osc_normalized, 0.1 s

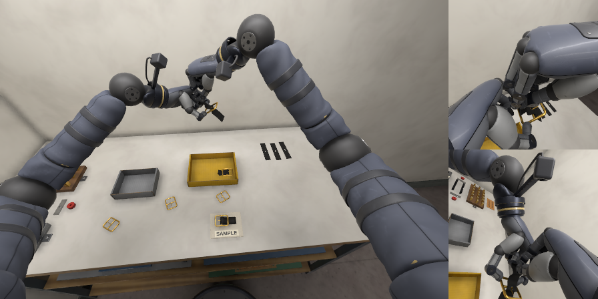R 588 72 361, 20 17 -96, 36 90 23, 0, tips 13 41 125, 17 51 126, 7 44 66, -10 42 59, -22 41 53. L 588 50 313, -11 -76 -64, -99 14 1, 21, tips 18 -22 107, 17 -70 108, 6 -45 63, -10 -43 56, -22 -42 51. Base. Head 0 46. Camera 131 0 620, 69 0 -72, 0 -100 0

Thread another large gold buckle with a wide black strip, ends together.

[0.002, 0.010, -0.024, -0.035, 0.021, 0.039, 1.00, 0.000, 0.000, 0.000, 0.000, 0.000, 0.000, 0.000, 0.000, 0.000, 0.000, 0.000, 0.000, 0.000, 0.000, 0.000, 0.002, -0.005, -0.004, -0.093, 0.010, 0.004, 0.88, 0.000, 0.000, 0.000, 0.000, 0.000, 0.000, 0.000, 0.000, 0.000, 0.000, 0.000, 0.000, 0.000, 0.000, 0.000, 0.000, 0.000, 0.000, 0.000, 0.000]
